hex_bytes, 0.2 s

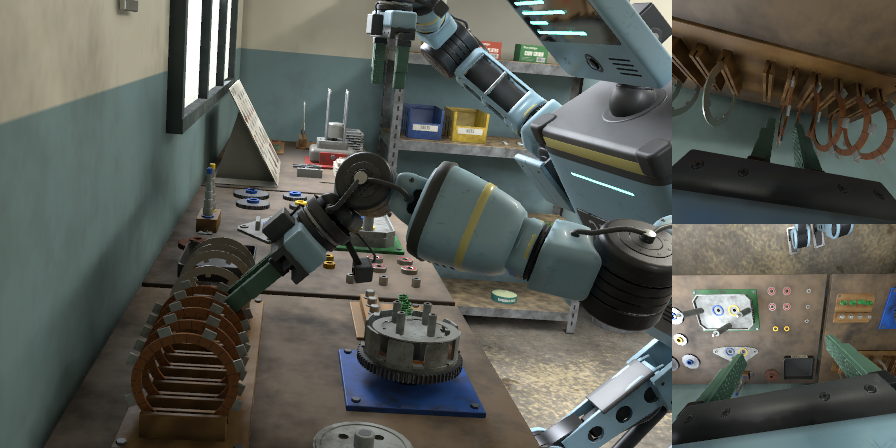R 101 73 1440, 0 100 0, 27 0 -96, 110. L -93 318 900, -71 71 -4, 5 0 -100, 24. Base. Camera 434, 2 24 97, 100 -8 0

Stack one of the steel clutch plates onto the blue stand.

8008008008008008000007FE7FF814800800800C77800800800
